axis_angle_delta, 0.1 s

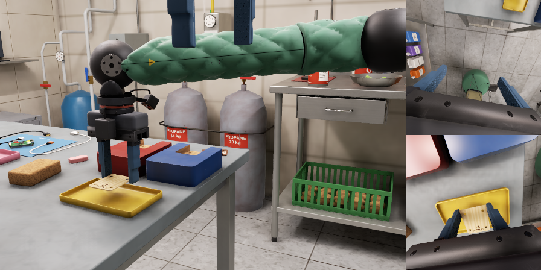R 1042 59 44, -1 4 -100, -100 -9 0, 55. L 731 215 301, 0 0 -100, 0 -100 0, 110. Camera 520 576 299, 52 -82 -24, -84 -53 -1

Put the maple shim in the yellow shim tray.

right position: 0.1 0.0 -0.1; rotation: 0.54 -0.84 0.01 0.2; gripper: 5.1
left position: 0.0 0.0 0.0; rotation: 0.64 -0.73 0.25 0.1
